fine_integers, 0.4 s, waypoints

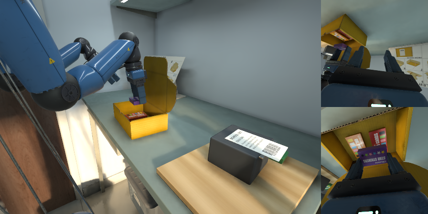R 453 13 107, 15 -2 -99, 8 100 -1, 68. L 413 237 155, 54 -39 -74, 59 81 0, 60. Base. Camera 198 -580 298, 49 80 -34, 86 -52 1
45284,1264,10680,1211,29884,-199,6780,41276,23676,15481,7530,23085,-2874,5958,0,0,0

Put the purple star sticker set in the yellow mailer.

45388,3587,10453,306,30007,-26,5707,41244,23655,15500,7534,23079,-2880,5958,-2,3,0
